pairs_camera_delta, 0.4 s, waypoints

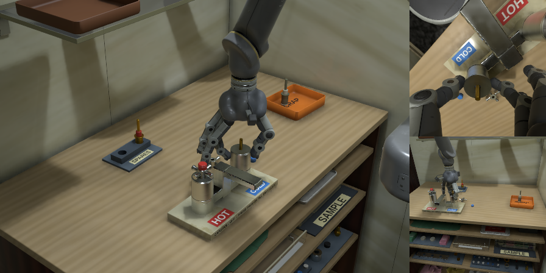R 89 36 1427, -1 86 51, -99 5 -10, 46, tips 0 -36 176, 30 94 176, 0 33 178, -30 94 176. Camera 860, 0 -86 -51

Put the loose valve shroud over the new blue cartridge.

position x=+0 y=-17 z=-10 grip=+9 thumb thumb_x=+0 thumb_y=-5 thumb_z=+0 index index_x=+0 index_y=+0 index_z=+0 middle middle_x=+0 middle_y=+5 middle_z=+0 ring ring_x=+0 ring_y=+0 ring_z=+0
